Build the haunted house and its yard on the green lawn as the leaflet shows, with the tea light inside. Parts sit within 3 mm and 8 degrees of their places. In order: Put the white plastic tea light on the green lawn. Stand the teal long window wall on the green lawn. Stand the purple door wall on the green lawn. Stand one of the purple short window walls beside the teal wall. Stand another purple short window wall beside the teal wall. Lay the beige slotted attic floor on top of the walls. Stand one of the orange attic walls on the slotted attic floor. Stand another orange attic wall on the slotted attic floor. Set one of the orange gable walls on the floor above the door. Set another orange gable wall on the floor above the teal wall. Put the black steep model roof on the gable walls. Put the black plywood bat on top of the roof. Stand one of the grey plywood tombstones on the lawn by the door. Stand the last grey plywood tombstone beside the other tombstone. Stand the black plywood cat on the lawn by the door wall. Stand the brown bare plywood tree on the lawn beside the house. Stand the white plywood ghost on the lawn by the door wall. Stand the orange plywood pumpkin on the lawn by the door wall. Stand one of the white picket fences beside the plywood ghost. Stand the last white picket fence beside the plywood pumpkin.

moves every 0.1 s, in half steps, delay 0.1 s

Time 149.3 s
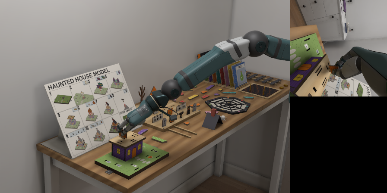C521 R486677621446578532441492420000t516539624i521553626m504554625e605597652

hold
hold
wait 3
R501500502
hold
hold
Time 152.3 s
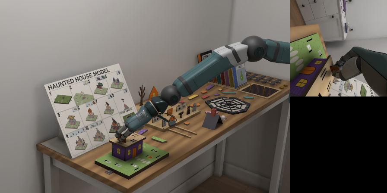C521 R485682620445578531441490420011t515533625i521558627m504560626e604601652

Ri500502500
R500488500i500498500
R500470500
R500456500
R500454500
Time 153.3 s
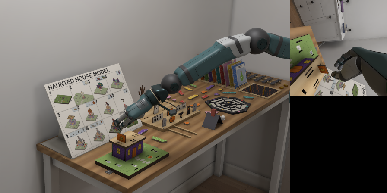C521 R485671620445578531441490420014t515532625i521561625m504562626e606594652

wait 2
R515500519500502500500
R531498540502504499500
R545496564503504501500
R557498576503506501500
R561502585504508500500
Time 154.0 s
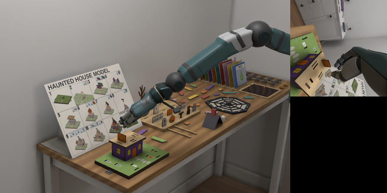C521 R491670627445577532439490421014t515532625i521561625m504562626e608586655

R563500589504508498500
R563500589504508498500
R561500590504510500500
R561500590504510500500
R561502590504510498500
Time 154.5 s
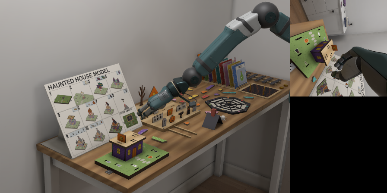C521 R507670649448576539434492425014t515532625i521561625m504562626e615570663

R561500590504512498500
R561500590504512498500
R561500590504512498500
R561502590504512498500
R560500591504514498500
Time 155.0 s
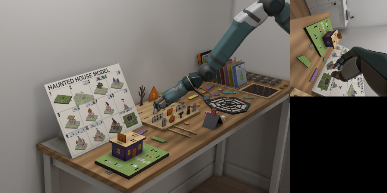C521 R523670671452575546427495432014t515532625i521561625m504562626e622560672

R560500591504514498500
R561500590504514498500
R560500588504514500500
R551500575504514500500
R538500559502510499500
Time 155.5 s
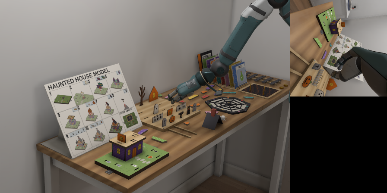C521 R539670693459574553419497441014t515532625i521561625m504562626e628554680

R526500540501508497500
R517500527
R508502516502502499500
hold
R501500502
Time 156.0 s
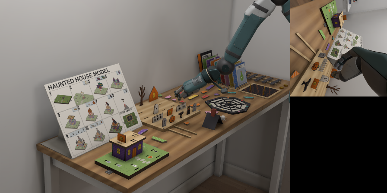C521 R546670703463573557416499446014t515532625i521561625m504562626e631553684

hold
hold
B505500501
B514500504
B526500507
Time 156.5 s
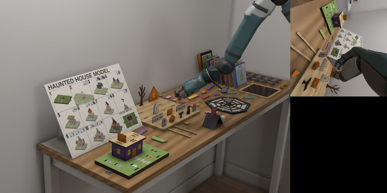C521 R546670703463573557416499446014t515532625i521561625m504562626e630553684

B537500510
B546501513
B554501515
B560501516
B565501516
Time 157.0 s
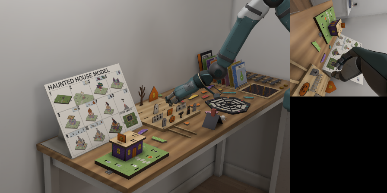C521 R533670681460573555418499443014t515532625i521561625m504562626e619553666

B569501519
B572501519
B571501519
B570501519
B567501518
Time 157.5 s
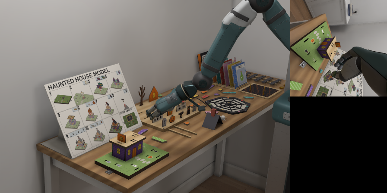C521 R513671642457573553422499438014t515532625i521561625m504562626e599553633

B562501517
B554501515
B546501512
B537501510
B528501507
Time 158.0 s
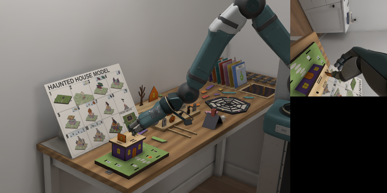C521 R498671608454573550425499433014t515532625i521561625m504562626e585553603

B517500503
B508500499
B508500492
B517500482
B530499468
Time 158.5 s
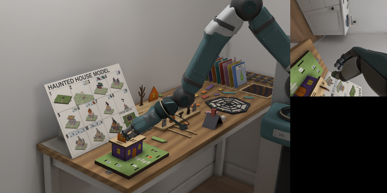C521 R494670599454573550426499433014t515532625i521561625m504562626e581553595

R497502497 B541499456
B551498446
B559497439
B565496432
R498502501 B568496429
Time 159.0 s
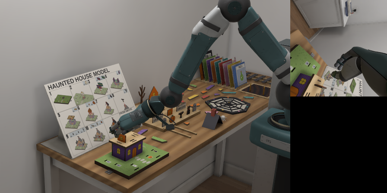C521 R483670605462573557416499445014t515532625i521561625m504562626e567553586

B570495427
B569495429
B567496432
B561496439
B554497443
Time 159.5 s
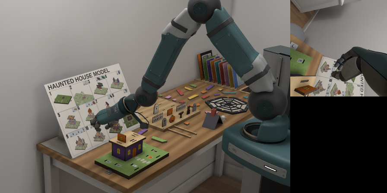C521 R466671616478573565405499468014t515532625i521561625m504562626e544553577

B545497453
R500498500499500501500 B536498465
B525499476
B512499490
R501500498
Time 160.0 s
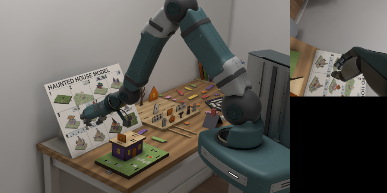C521 R457671625488573567401499484014t515532625i521561625m504562626e528553575

hold
hold
hold
hold
R502498501
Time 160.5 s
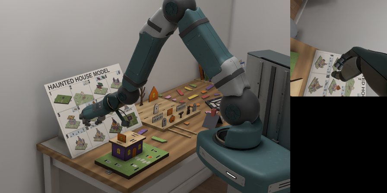C521 R457671625488573567401499484014t515532625i521561625m504562626e528553574

hold
hold
R513502518500504500500t500499500i500501500m500501500 B500500500
R529506541500510500500
R546512565500516500500
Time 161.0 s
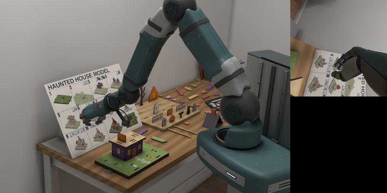C521 R458671626489573567401499485015t515532625i521561625m504562626e528553575

R557514579500520500500i500501500
R564514587500522500500
R565514588500522500500
R565516588501522498500
R565514588501520498500
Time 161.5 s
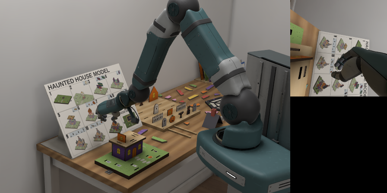C521 R472674645500573568400498502016t515531625i521563625m504562626e531555584

R565514588501520498500
R565514588502520501500
R567514589502520501500
R565514588500520500500
R565514588500520500500
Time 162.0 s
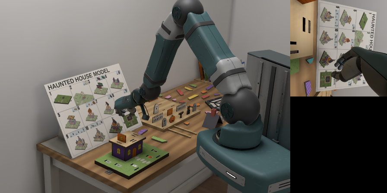C521 R489678668513573567402498520016t515531625i521563625m504562626e536560595

R565514588501518498500
R565516588501518498500
R565514588500518500500
R566514587502518501500
R566514587503516500500
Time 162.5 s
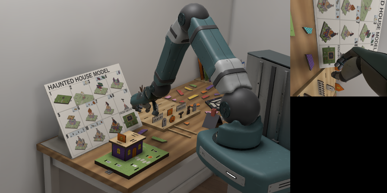C521 R505682690524573564407499536016t515531625i521563625m504562626e542567606

R566514587501516498500
R565514588500516500500
R564514587500514500500
R562516586501514498500
R563520584503514500500
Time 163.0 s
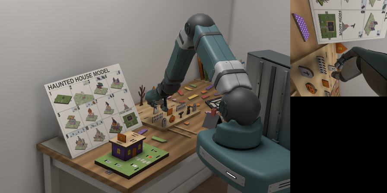C521 R522686712533573560413499549016t515531625i521563625m504562626e549577616

R558526578502512501500
R540538553500508500500
R518548525
R505542507
R500528500
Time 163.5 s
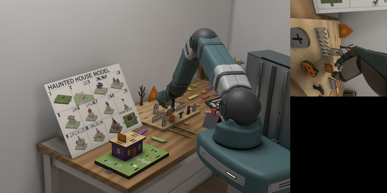C521 R534694728538573557417499556016t515531625i521563625m504562626e554591624

R500514497
hold
R500500500
hold
Rt500506500i500495500m500494500
hold
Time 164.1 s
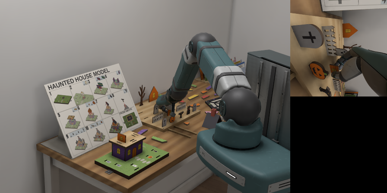C521 R534698728538573557417499556016t515531625i521563626m504562626e554594625

Rt500506500i500494500m500494500
Rt500505500i500494500m500494500
Rt500505500i500494500m500494500
Rt500505499i500494499m500495499
Ri500497498m500499498
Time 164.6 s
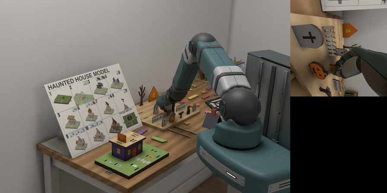C521 R534698728538573557417499556001t515538625i521555626m504553627e554594625

Rt501509497i499496498m500498498
Rt501511496i499495498
Rt501510496
R500496500i500493498m500495498
R500474500
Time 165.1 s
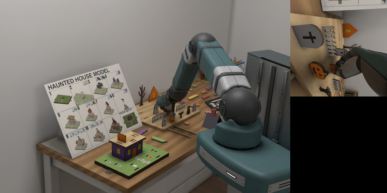C521 R534698728538573557417499556000t515540624i521554626m504554626e554594625

R497452495
R481442469500496500500
R461448440500492500500
R446462421500488500500
R440478411500486500500
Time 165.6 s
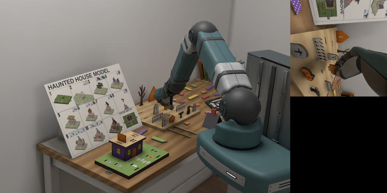C521 R528686720536572559415499553000t515539624i521553626m504553626e553583620

R437488409500486500500
R436490407500484500500
R436490407498484499500
R436488407498484499500
R436488407499484502500
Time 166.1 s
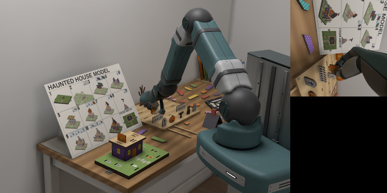C521 R512683697528572563409499541000t515539624i521553626m504553626e546571610

R436488407499482502500
R435490405500482500500
R436490407500480500500
R436490407498480499500
R436488407498480499500
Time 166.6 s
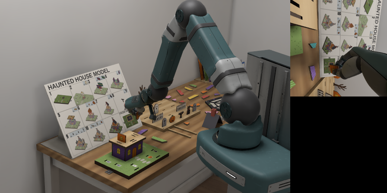C521 R496680674517572567403499525000t515539624i521553626m504553626e539563600

R434488406500480500500
R434488406500478500500
R436490407500478500500
R437490406499478502500
R435488405499478502500
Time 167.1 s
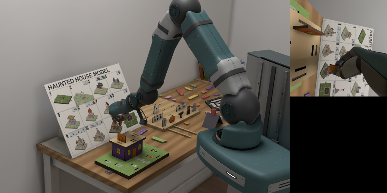C521 R479677650504572569400499507000t515539624i521553626m504553626e533557589

R436488407500478500500
R446492421500480500500
R458494441500486500500
R471496459498490499500
R481496472498494499500
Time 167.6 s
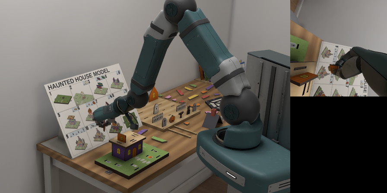C521 R466675631492572569400499490000t515539624i521553626m504553626e528554579

hold
R497500495
hold
hold
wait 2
B497500503
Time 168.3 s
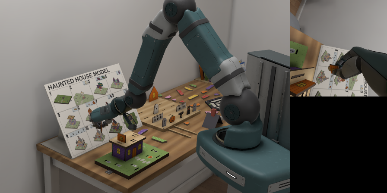C521 R464675628491573568401499488000t515539624i521553626m504553626e528554577

B490500510
B478500522
R503498500 B466499534
B455498545
B447497553
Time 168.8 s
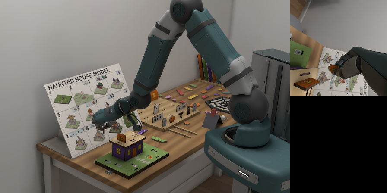C521 R468675624486573567402499481000t515539624i521553626m504553626e533554578

R499500499501500501500 B440497559
B435496564
R500500500500500500500 B431496568
B430496570
R500500500 B431496568
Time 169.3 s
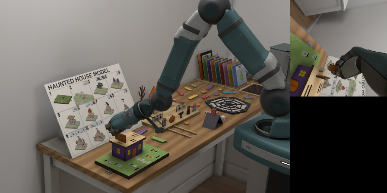C521 R481674614471572563409499459000t515539624i521553626m504553626e554554583

B435496566
B440496560
B448497552
B457498542
B467498531
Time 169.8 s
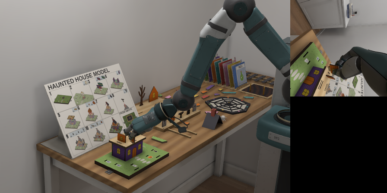C521 R496674608458573555420498440000t515539624i521553626m504553626e575554594

R497502499 B478499521
B490499509
R498500501 B494499501
B489499499
B478499496
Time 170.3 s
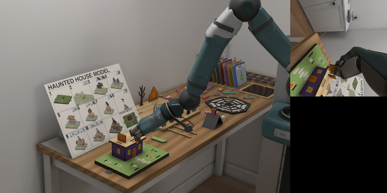C521 R500675608456572553423499437000t515539624i521553626m504553626e581554599

B467500492
B458500487
B450500485
B443501484
Ri499493497m500497499 B438501481
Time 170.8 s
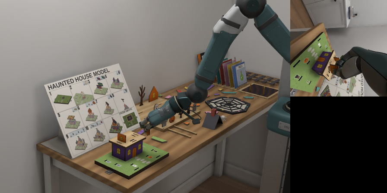C521 R509675629457572554421499438000t515539624i521553626m504553626e589554615

B433501481
B429501482
B427502480
B427502481
B428502482
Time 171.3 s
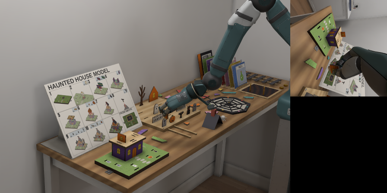C521 R529674669460573556417499444000t515539624i521553625m504553626e607554649

B430502484
B434502484
B439501487
B445501489
B453501490
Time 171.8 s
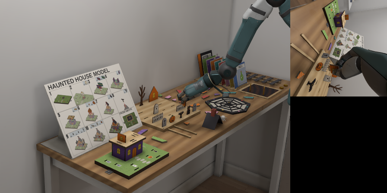C521 R549674704463573558415499448000t515539624i521553625m504553626e627554681

B461501491
B470501495
B480501497
B490500499
hold
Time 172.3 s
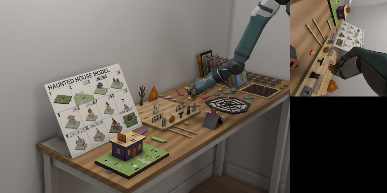C521 R560674721465573559413499451000t515539624i521553625m504553626e638554698

hold
hold
hold
R485500481500496500500
R468500458500490500500
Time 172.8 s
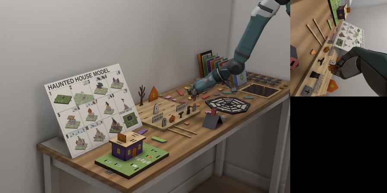C521 R560674721465573559413499450000t515539624i521553625m504553626e639554699

R452502433498486501500
R442502418499482503500
R434500408499480503500
R432500405499482503500
R432500405498482501500
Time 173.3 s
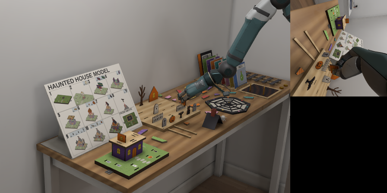C521 R546675702456572554421498439000t515539624i521553625m504553626e634557692

R433502406498484501500
R432502405499484503500
R435502405499484503500
R434500404498486501500
R434500404498486501500t500510497i499494498m501496498
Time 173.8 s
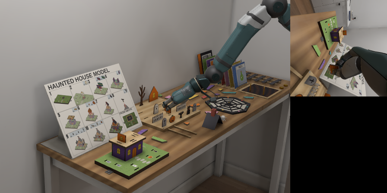C521 R528675679448572546431496428000t515539624i521553625m504553626e627565682

R434500404499486503500
R435502405499488503500
R433500406497488504500
R433500406497488504500
R435502405498488501500
